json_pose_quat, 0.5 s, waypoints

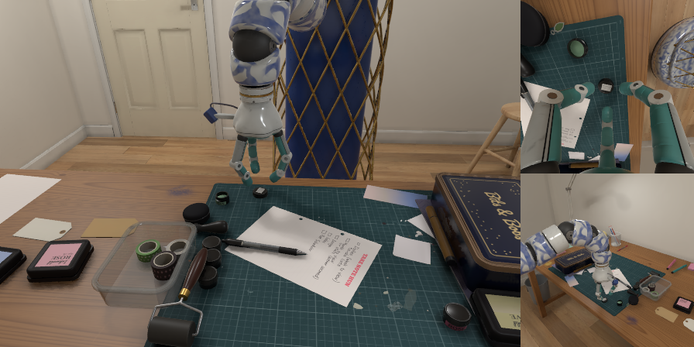R 687 -171 50, 0 0 -100, -78 62 0, 42, tips 0 -30 146, 25 14 147, -25 14 147. Camera 1294 -92 393, -87 -11 -49, -11 99 -3
{"arm": {"position": [0.687, -0.171, 0.050], "rotation": [0.002, -0.435, 0.901, 0.001], "gripper": 0.042, "thumb": [0.000, -0.030, 0.146], "index": [0.025, 0.014, 0.147], "middle": [-0.025, 0.014, 0.147]}}

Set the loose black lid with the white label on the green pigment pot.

{"arm": {"position": [0.690, -0.170, 0.017], "thumb": [0.000, -0.029, 0.147], "index": [0.025, 0.015, 0.147], "middle": [-0.025, 0.015, 0.147]}}
